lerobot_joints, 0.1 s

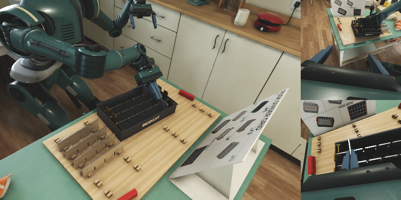R joints 92 17 -106 98 -136 100 118, 554 -117 86, 64 -46 -61, -59 -81 0, 2. L joints 18 45 25 130 -84 97 -15, 377 256 228, 46 -69 -56, -83 -55 0, 110. Torso joints 294. Base. Camera 625 -815 633, -11 77 -63, 96 24 12
{"right_j1.pos": 91.8, "right_j2.pos": 17.3, "right_j3.pos": -105.8, "right_j4.pos": 97.5, "right_j5.pos": -136.3, "right_j6.pos": 99.8, "right_j7.pos": 118.3, "right_grip.pos": 2, "left_j1.pos": 17.7, "left_j2.pos": 44.8, "left_j3.pos": 24.5, "left_j4.pos": 130.3, "left_j5.pos": -83.8, "left_j6.pos": 96.9, "left_j7.pos": -14.6, "left_grip.pos": 100, "t1.pos": 293.8, "forward.pos": 0.0, "left.pos": 0.0, "turn_left.pos": 0.0}

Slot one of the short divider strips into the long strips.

{"right_j1.pos": 91.3, "right_j2.pos": 17.2, "right_j3.pos": -106.1, "right_j4.pos": 97.3, "right_j5.pos": -136.8, "right_j6.pos": 99.5, "right_j7.pos": 118.6, "right_grip.pos": 0, "left_j1.pos": 17.7, "left_j2.pos": 44.8, "left_j3.pos": 24.5, "left_j4.pos": 130.3, "left_j5.pos": -83.8, "left_j6.pos": 96.9, "left_j7.pos": -14.6, "left_grip.pos": 100, "t1.pos": 293.8, "forward.pos": 0.0, "left.pos": 0.0, "turn_left.pos": 0.0}
